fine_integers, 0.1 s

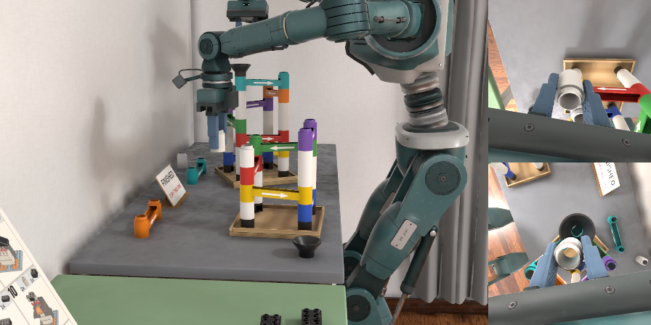R 442 -75 404, 3 34 -94, 99 -10 0, 31. L 451 379 213, 0 0 -100, -26 -96 0, 31. Base. Camera 217 1796 486, 12 -97 -22, -99 -12 -1
44194,-7482,40419,-21422,-19336,-3750,3103,45059,37942,21253,-31129,4173,-23,3081,0,0,0

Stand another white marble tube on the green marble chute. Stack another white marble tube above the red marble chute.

43171,-2088,41327,-20040,-20543,-3547,0,45073,37957,21210,-31131,4169,-32,129,2,1,0
